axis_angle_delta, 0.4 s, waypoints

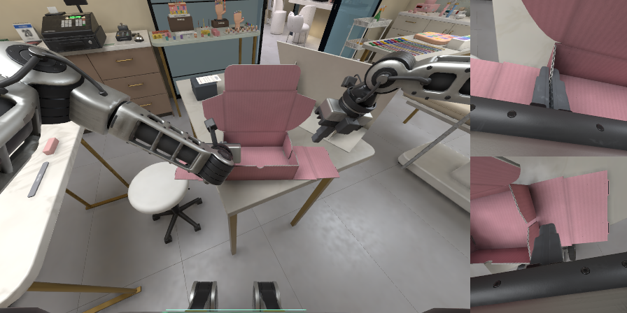R 476 -241 113, 20 21 -96, 5 -98 -20, 0. L 507 41 51, 85 0 -52, 0 -100 0, 2. Base. Head 0 49. Camera 118 0 436, 66 0 -75, 0 -100 0

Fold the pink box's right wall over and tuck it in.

right position: 0.1 -6.5 -1.3; rotation: -0.18 0.98 0.01 5.5; gripper: 5.5
left position: 0.0 -0.1 -0.4; rotation: 0.07 -0.98 0.20 0.8; gripper: 0.0
base: 0.0 0.0 0.0
